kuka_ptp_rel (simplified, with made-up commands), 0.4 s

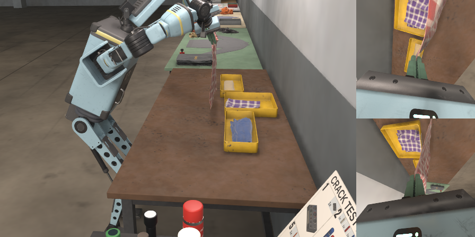R joints 148 46 -94 81 -54 76 124, 573 -197 397, 28 57 -77, -94 1 -33, 2. L joints 144 22 -80 74 94 -105 -37, 573 131 404, 34 -1 -94, -94 1 -34, 2. Torso joints 416. Base. Camera 617 -1960 701, -11 92 -37, 99 12 -1

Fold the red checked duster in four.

R: PTP_REL {A1 -2.08, A2 1.76, A3 -0.53, A4 3.33, A5 -1.29, A6 -2.78, A7 0.07}
R: GRIP(0.0)
L: PTP_REL {A1 -2.28, A2 1.47, A3 -0.21, A4 3.65, A5 -1.05, A6 1.61, A7 1.78}
L: GRIP(0.2)
